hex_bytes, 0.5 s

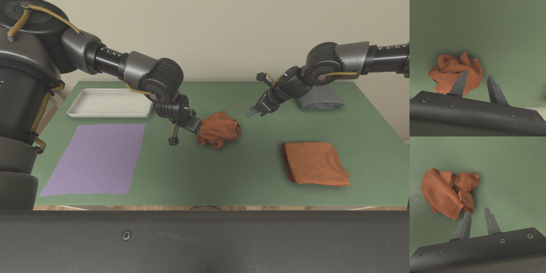R 197 478 432, -37 90 24, 57 1 82, 30. L -50 494 352, 19 94 29, -85 1 52, 44. Base. Head 0 57. Camera 586, 0 84 54, 100 0 0

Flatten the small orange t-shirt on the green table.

77F79399C8A88A5679BA28447EE9A780573581999A800800800800800
